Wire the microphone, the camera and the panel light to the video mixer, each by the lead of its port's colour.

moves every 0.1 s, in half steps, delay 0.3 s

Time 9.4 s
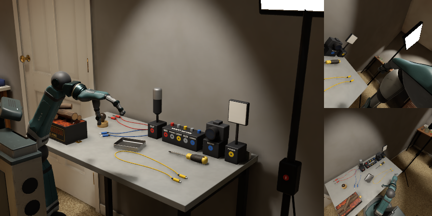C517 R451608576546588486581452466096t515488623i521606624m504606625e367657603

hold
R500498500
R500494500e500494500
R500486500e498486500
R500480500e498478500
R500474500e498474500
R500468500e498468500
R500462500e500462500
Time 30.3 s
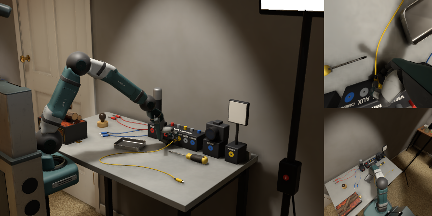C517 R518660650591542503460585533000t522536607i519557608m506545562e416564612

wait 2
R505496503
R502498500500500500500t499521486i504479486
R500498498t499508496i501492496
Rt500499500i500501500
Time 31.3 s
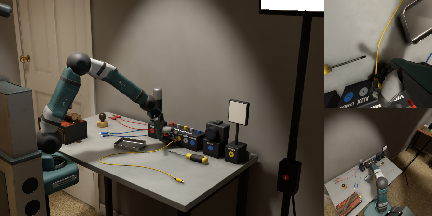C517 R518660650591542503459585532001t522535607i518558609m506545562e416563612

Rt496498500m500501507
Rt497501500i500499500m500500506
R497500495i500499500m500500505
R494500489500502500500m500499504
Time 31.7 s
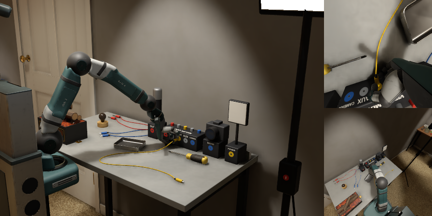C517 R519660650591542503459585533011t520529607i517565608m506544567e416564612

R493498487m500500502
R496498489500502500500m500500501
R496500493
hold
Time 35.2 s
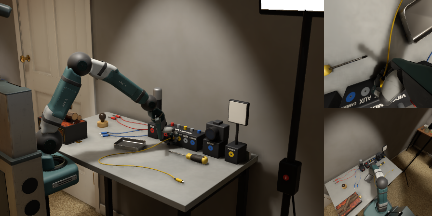C517 R519660649590543502459585533000t520541605i520551607m506545562e416564612

R502500500t498502499i500500497m500499507
Rt497490502i498512500m500500507
Rt497488503i498514501m500499510
R500498500t497487503i498513501m500500509
R497500495t499493500m500499504
Rt500498499i500501500m500500501
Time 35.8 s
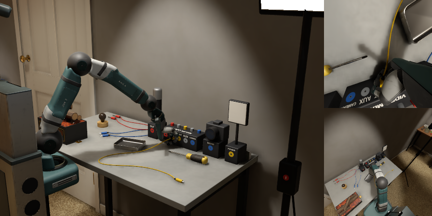C517 R519660649590543502459585533000t520540605i519554607m506544567e416564612

R501500496t500501499i500498500
hold
hold
R498500502t500501500
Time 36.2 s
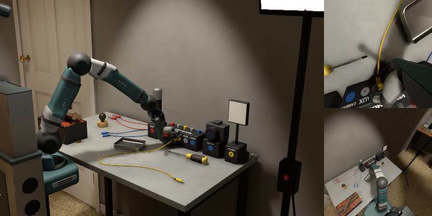C517 R519660649590543502459585533012t517528607i517566608m506543574e416564612

hold
hold
hold
R498500498502508508500
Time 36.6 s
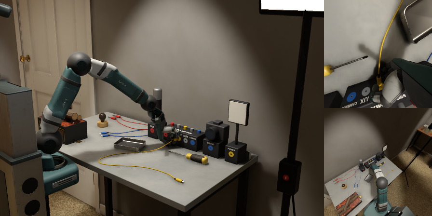C517 R519660649590543502459585533010t517529607i518565608m506543574e416564612

R494498499505516513500
R494498501505520515500
R494498501505520515500
R494498499505520515500
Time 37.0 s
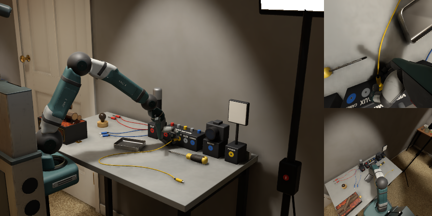C517 R518660648589546499457583536009t517530607i518565608m506543574e416564612

R492498500503518514500
R496498501502512510500
hold
R500500500500500500500
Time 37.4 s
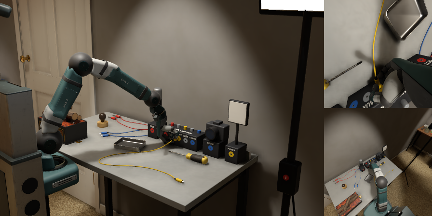C517 R517660648582556488455577545009t517530607i518565608m506543574e417564612

hold
Rt501504500i501495500
hold
Rt500504500i500495500
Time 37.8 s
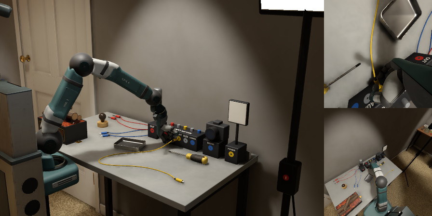C517 R516660648580558485454575547009t517530607i518565608m506543574e418565613

Ri500495500
Rt500502500i501495500
Rt500498500i501495500
Rt500496500i501495500
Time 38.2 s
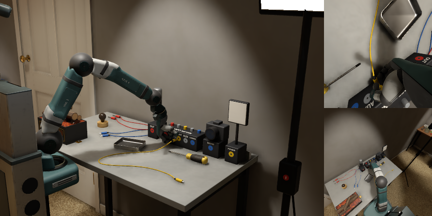C517 R516660648580558485454575547002t518534607i518559608m506543574e418565613

Rt500500499i500499499
Rt500505498i500497498m500500499
Rt500505500i500498500m499500500
Rt500504501
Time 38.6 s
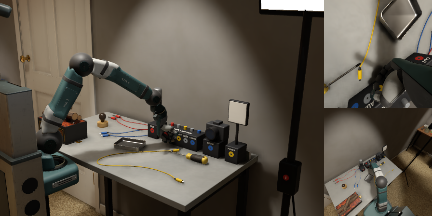C517 R516660648580558485454575547001t518532607i519553608m506543574e418565613

Rt500503501m500500501
Rt500504500
Rt500505500
Rt500501499i500498499
Rt500502498i500497498m500500498
